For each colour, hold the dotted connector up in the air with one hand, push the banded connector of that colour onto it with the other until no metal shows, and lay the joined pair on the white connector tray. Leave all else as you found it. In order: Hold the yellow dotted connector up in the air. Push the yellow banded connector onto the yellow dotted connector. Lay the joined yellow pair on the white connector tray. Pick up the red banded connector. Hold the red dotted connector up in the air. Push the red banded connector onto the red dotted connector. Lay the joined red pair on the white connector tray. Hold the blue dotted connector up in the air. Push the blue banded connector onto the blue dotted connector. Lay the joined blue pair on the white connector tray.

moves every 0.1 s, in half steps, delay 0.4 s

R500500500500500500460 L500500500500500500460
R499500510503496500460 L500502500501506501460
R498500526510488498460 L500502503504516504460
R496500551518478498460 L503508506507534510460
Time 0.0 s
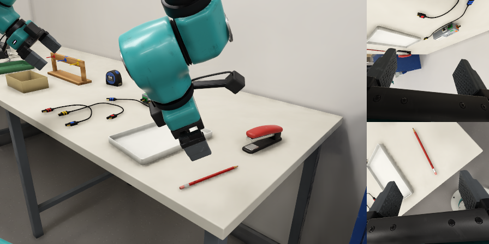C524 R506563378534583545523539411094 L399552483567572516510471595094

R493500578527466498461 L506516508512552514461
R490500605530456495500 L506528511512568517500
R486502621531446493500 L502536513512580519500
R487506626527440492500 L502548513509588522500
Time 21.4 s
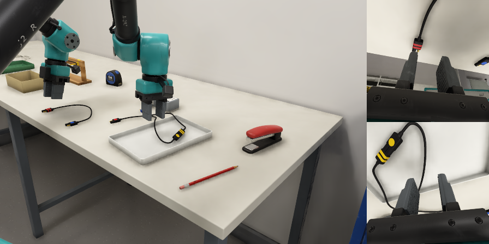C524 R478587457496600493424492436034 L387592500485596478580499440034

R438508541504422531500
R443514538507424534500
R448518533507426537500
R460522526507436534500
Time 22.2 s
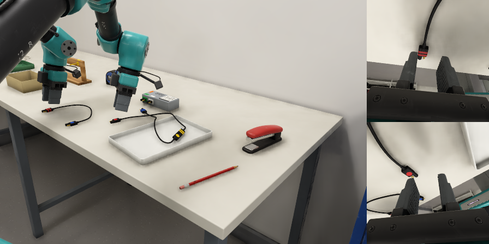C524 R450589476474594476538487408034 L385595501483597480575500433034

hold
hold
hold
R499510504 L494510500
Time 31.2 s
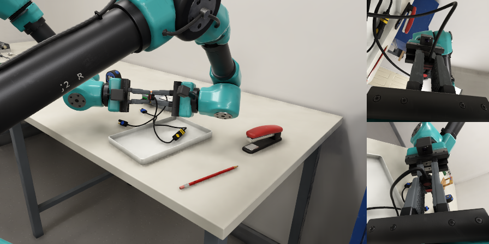C524 R480571453402502521506406534016 L476574458600506500506406533016

L506496484503506500500
L505500483480502492500
L504498484488504495500
L505496486506506500500
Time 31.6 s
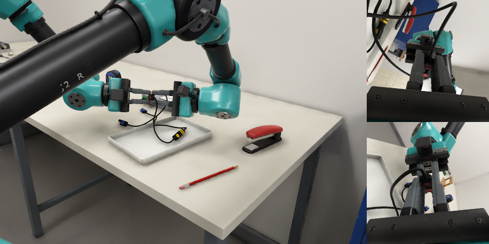C524 R480571453402502522506406534016 L477573458600506500506406533016

L505494486508506500500
L505496486504506498500
hold
hold
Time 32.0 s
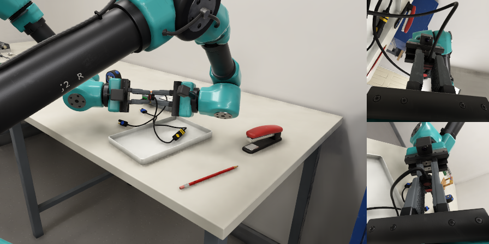C524 R480571453402502521505406534016 L477574458600505500505407537016

L505496486507506501500
L505496488511508502500
L505498486499506499500
L505500486486502495500
L505498486491502495500
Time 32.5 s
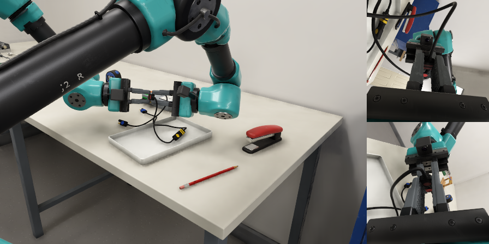C524 R480571453402502522506406534016 L477574458600505500505406534016

L505496488501504499500
L503498494506506500500
L501500499
L500504503
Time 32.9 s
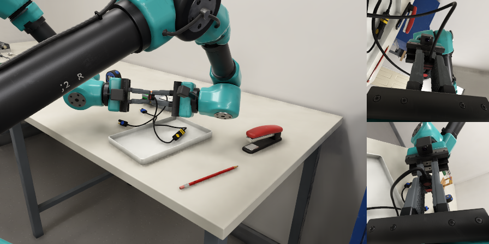C524 R480571453402502522505406534016 L477574458600505500505407536016

L500504506
L499504507
L500502506
hold
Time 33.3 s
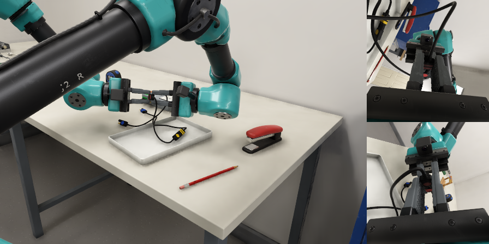C524 R480571454403502522506406534016 L476574458600505499505406534016

hold
R500500500500500500500
hold
L500502503
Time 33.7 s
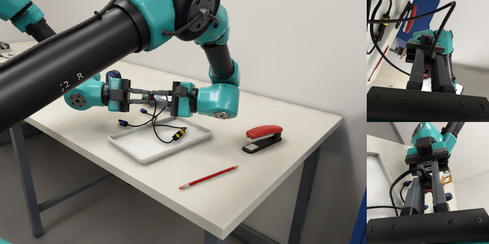C524 R479571455403503524505406534016 L476574459600504497505406534016

hold
R500500500500500500518
hold
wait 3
R503498497
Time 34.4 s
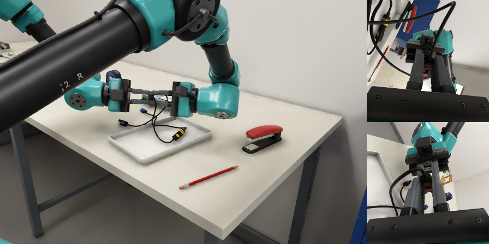C524 R479571455403503524505406534020 L476575460600505497505406534016

R507498495499500501500
R518498495 L501500499500502500500
R528500493 L504500496503506500500
R542496484 L507502490508518500500
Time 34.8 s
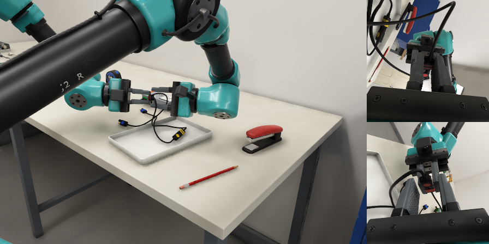C524 R479571455403503524505406534034 L476575460600505498505406534016

R554490474500502500500 L511504483514530499500
R561480461500506500500 L515506475520544502500
R564470448497508500500 L517508470526554507500
R567462434497512500500 L514512470532560516500
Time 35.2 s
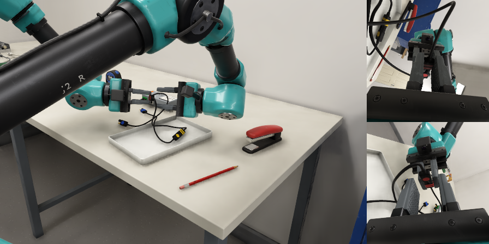C524 R484571453403503524506406534034 L477575459600505494507405532016

R562458427499514499500 L512514473536560523500
R557458430499514499500 L509518476539556528500
R550464440500514497500 L508520480542552534500
R534476458501510499500 L504522484543548539500
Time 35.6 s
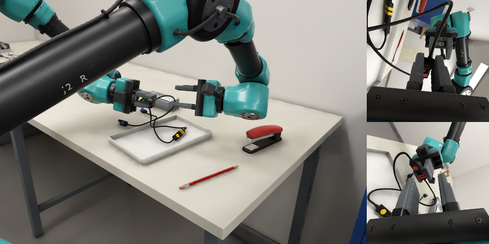C524 R498566444404503529508407535034 L480576453591512461517402512016

R520484472500506500500 L501522487544544544500
R511492488 L498522493546538545500
R504498496 L498522496549534548500
L497524497550530546500
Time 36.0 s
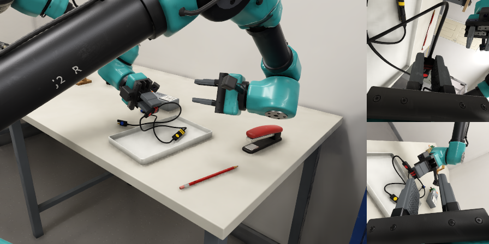C524 R509558429408505539510407534034 L481580449563545436535411472016

L496524499551528548500
L493528502550524546500
L494534503548520542500
L494538503540516534500
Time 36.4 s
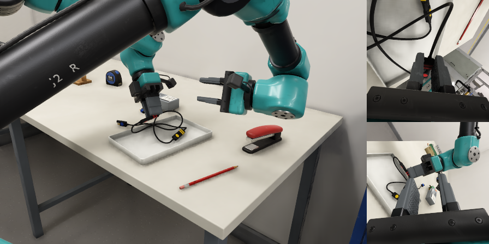C524 R511556427409504540511407534034 L480585448523581446548442434016

L497544500528512526500
L497544497516508518500
L499540499
L499526499500500503500
